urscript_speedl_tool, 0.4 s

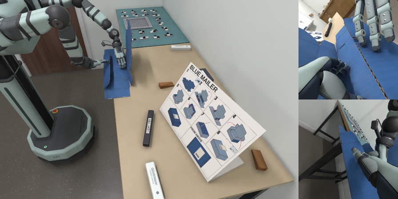R -333 714 966, 8 99 15, 49 -17 86, 24, tips 47 87 62, 22 120 81, 4 128 87, -13 124 75. L -201 717 1052, 1 100 -1, -40 1 92, 67, tips 13 2 104, 18 -78 105, 4 -77 104, -11 -79 102. Base. Camera 1511, 1 71 70, 100 -1 0

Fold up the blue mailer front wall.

speedl(in_tool([-0.018, 0.012, 0.025, 0.02, -0.01, 0.00]), a=5) # right
rq_move(178) # right
set_thumb([0.000, 0.000, 0.000]) # right
set_index([0.000, 0.000, 0.000]) # right
set_middle([-0.002, 0.001, 0.002]) # right
set_ring([-0.003, -0.002, 0.009]) # right
speedl(in_tool([0.001, -0.001, -0.001, 0.00, 0.00, 0.00]), a=5) # left
rq_move(53) # left
set_thumb([0.000, 0.000, 0.000]) # left
set_index([0.000, 0.000, 0.000]) # left
set_middle([0.000, 0.000, 0.000]) # left
set_ring([0.000, 0.000, 0.000]) # left
set_base([0.000, 0.000, 0.000])
